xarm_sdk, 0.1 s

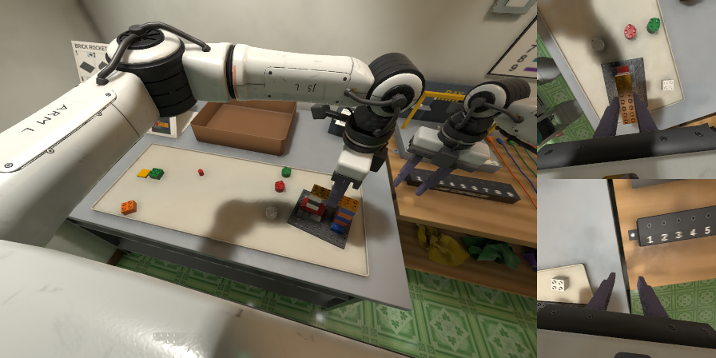R 549 -287 66, 0 0 -100, -29 -96 0, 48. L 424 -73 121, 0 0 -100, 97 -23 1, 31. Base. Head 14 52. Camera 143 19 498, 60 15 -78, 25 -97 0
right.set_servo_cartesian([548.8, -286.7, 66.4, -180.0, 0.1, -17.0])
right.set_gripper_position(322)
left.set_servo_cartesian([423.9, -72.9, 121.2, 179.7, 0.2, 76.7])
left.set_gripper_position(204)
base.move(0.0, 0.0, 0.0)
head.move(14.3, 51.6)

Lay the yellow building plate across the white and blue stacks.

right.set_servo_cartesian([548.8, -286.6, 66.8, -179.9, 0.1, -17.0])
left.set_servo_cartesian([423.0, -73.1, 121.1, 180.0, 0.0, 76.5])
left.set_gripper_position(291)
